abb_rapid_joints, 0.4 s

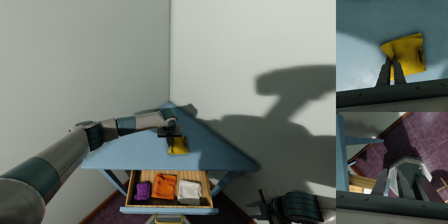R joints 4 80 -68 139 -154 57 -18, 219 -363 853, 8 9 -99, -100 -2 -8, 29. L joints 53 12 -84 81 -123 79 -112, 558 -19 814, 0 -6 -100, -2 -100 6, 9. Torso joints 874. Base. Head 0 49. Camera 132 -2 1597, 66 0 -75, 0 -100 0
T_ROB_R: MoveAbsJ [4.2,79.7,-67.8,139.2,-154.3,57.4,-17.7], vmax, fine, tool0;
T_ROB_R: g_MoveTo 28.9;
T_ROB_L: MoveAbsJ [53.5,12.3,-84.3,80.9,-123.5,78.7,-112.1], vmax, fine, tool0;
T_ROB_L: g_MoveTo 9.4;
Set_torso [874.1];
Set_base [0.0,0.0,0.0];
Set_head [0.0,48.6];

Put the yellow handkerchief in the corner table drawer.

T_ROB_R: MoveAbsJ [4.2,79.7,-67.8,139.3,-154.4,57.4,-17.6], vmax, fine, tool0;
T_ROB_L: MoveAbsJ [54.0,12.6,-84.1,82.1,-123.1,79.5,-111.4], vmax, fine, tool0;
T_ROB_L: g_MoveTo 5.3;
